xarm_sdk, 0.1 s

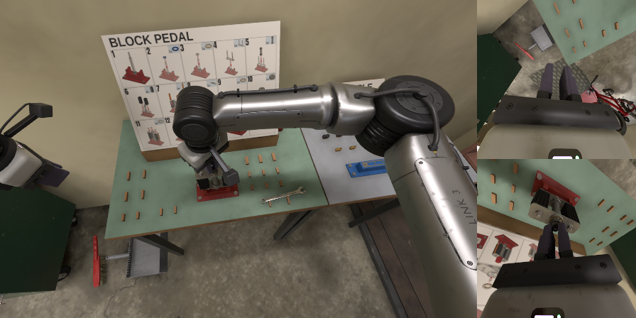R 478 26 152, 0 0 -100, -62 78 0, 10. L 470 345 203, 13 -11 -98, -65 -76 0, 15. Base. Head -8 60. Camera 226 -10 601, 49 -7 -87, -14 -99 0
right.set_servo_cartesian([478.4, 26.3, 152.4, -179.8, 0.0, -141.4])
right.set_gripper_position(87)
left.set_servo_cartesian([470.4, 345.2, 203.1, 179.9, -10.0, -40.2])
left.set_gripper_position(137)
base.move(0.0, 0.0, 0.0)
head.move(-8.3, 60.1)

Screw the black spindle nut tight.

right.set_servo_cartesian([478.3, 26.5, 152.3, -179.9, 0.1, -142.6])
right.set_gripper_position(73)
left.set_servo_cartesian([470.4, 345.7, 203.1, 179.9, -10.0, -40.2])
base.move(0.0, 0.1, 0.0)
